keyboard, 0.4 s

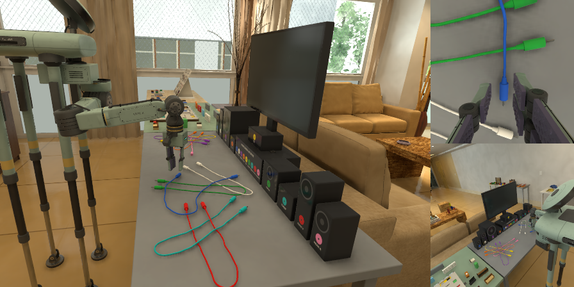R -142 425 981, 2 100 5, -95 0 31, 26. Base. Camera 487, 1 32 95, 100 -4 0

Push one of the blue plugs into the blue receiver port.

> w2
